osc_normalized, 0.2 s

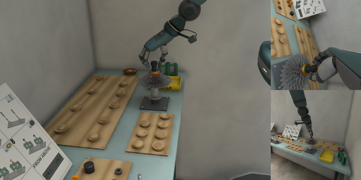R 528 1 175, 15 -30 -94, 91 41 1, 33, tips 15 22 124, 24 71 125, 6 71 125. Base. Camera 366 951 533, 22 -87 -44, -97 -22 -5

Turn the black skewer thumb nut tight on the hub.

[-0.003, 0.006, 0.000, -0.010, 0.010, 0.012, 0.28, -0.004, 0.010, -0.001, 0.000, 0.000, 0.000, 0.000, 0.000, 0.000, 0.000, 0.000, 0.000]
